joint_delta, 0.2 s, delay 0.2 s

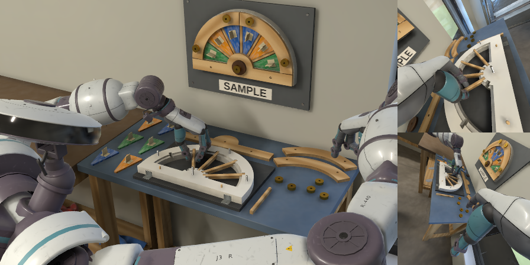R joints 144 48 -93 75 128 -80 -54, 828 -258 1050, 0 0 -100, 14 99 0, 85, tips 21 -14 152, 22 129 153, 8 54 93. L joints 101 68 -56 116 81 -65 6, 714 270 883, 3 -2 -100, -78 63 -4, 8, tips 21 -44 154, 33 -72 154, 9 -72 155. Torso joints 266. Camera -110 -924 1755, 51 72 -48, 80 -60 -5

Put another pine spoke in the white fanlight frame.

R500500500500500500500499t500500500i500500500m500500500 L499500500500500501500507t500505500i500496500m500496500
